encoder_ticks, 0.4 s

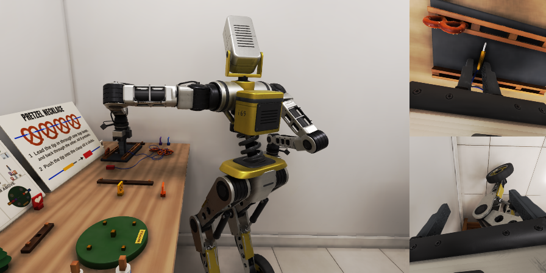R joints -58 0 19 135 15 -80 94, 80 -302 661, 0 -2 -100, -96 30 0, 110. L joints 95 72 -115 92 91 -69 -106, 421 430 806, 0 0 -100, 81 -58 0, 18. Torso joints 362. Base. Camera -709 678 1208, 80 -53 -27, -54 -84 4
1394,2052,2262,3587,2222,1142,3122,110,3124,2866,739,3090,3081,1260,839,18,362,0,0,2048

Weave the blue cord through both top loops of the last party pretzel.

1394,2052,2262,3587,2222,1142,3122,110,3123,2865,740,3100,3077,1261,839,18,362,0,0,2048
